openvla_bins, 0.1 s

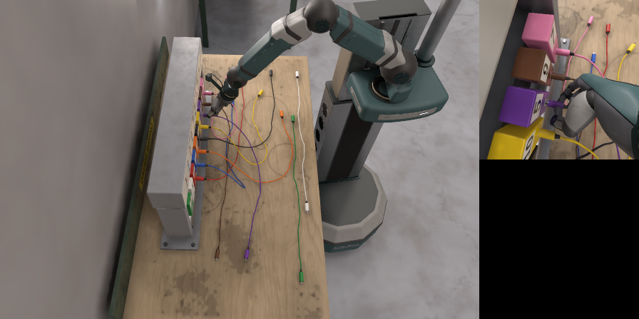R -122 -158 1568, -59 76 26, 17 -20 96, 0, tips 16 36 106, 19 59 107, 7 44 63. Base. Camera 1340, 0 -54 -84

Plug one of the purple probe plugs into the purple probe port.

126 128 127 128 128 128 0 128 128 128 128 128 128 128 129 127 128 128 128
